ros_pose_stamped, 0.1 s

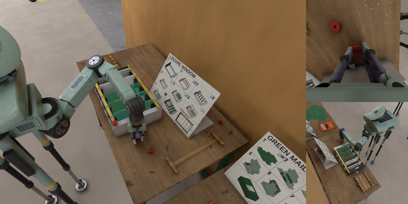R 571 -171 51, 0 0 -100, -94 34 0, 24. Base. Camera 392 -670 871, 32 61 -72, 88 -47 0
pose: {position: {x: 0.5712, y: -0.1713, z: 0.0506}, orientation: {x: 0.575, y: -0.818, z: 0.001, w: 0.003}}
gripper: {position: 0.0238}
base: {forward: 0.0000, left: 0.0000, turn_left: 0.000}

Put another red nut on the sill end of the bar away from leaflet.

pose: {position: {x: 0.5664, y: -0.1357, z: 0.0996}, orientation: {x: 0.689, y: -0.725, z: 0.002, w: 0.002}}
gripper: {position: 0.0014}
base: {forward: 0.0000, left: 0.0002, turn_left: 0.000}
